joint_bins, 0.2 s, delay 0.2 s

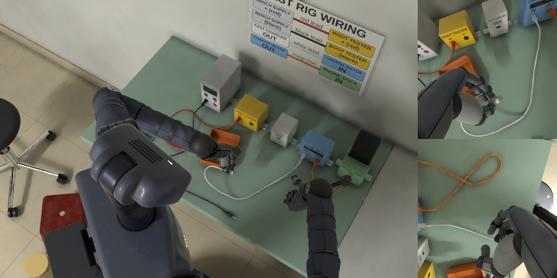R joints 65 9 -90 69 -96 60 -32, 526 116 148, -3 86 -51, -7 -51 -86, 11, tips 18 29 106, 17 66 107, 6 43 74, -10 41 66, -21 39 60. L joints -4 58 -35 123 18 -70 106, 372 274 93, 0 -38 -92, -67 -68 28, 3, tips 16 -40 123, 23 -59 124, 6 -58 124, -10 -43 56, -22 -42 51. Torso joints 870. Base. Camera 72 -418 1569, 17 48 -86, 93 -38 -3

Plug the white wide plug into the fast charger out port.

128 128 128 128 128 128 128 29 128 128 128 128 128 128 128 128 128 128 128 128 128 128 128 136 121 137 118 151 119 135 0 128 128 128 128 128 128 128 128 128 128 128 128 128 128 128 128 128 128 128
